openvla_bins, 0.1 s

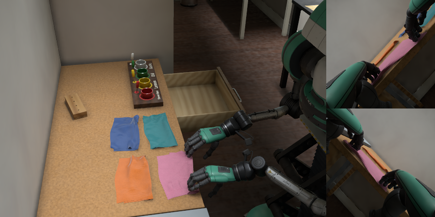R 135 183 1461, -49 76 42, -80 -20 -57, 70, tips 15 5 125, 21 89 125, 5 90 125, -13 90 122, -27 90 109. L 133 283 1313, -51 76 41, 86 48 18, 70, tips 15 -4 124, 20 -90 125, 4 -89 126, -13 -89 122, -27 -90 109. Base. Camera 1763, -1 -83 -56

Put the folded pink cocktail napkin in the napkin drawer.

128 128 128 128 128 128 146 128 128 128 128 128 128 127 128 128 128 128 128 128 128 128 130 128 128 128 128 128 181 128 128 128 128 128 128 128 128 128 128 128 128 128 128 128 128 128 128
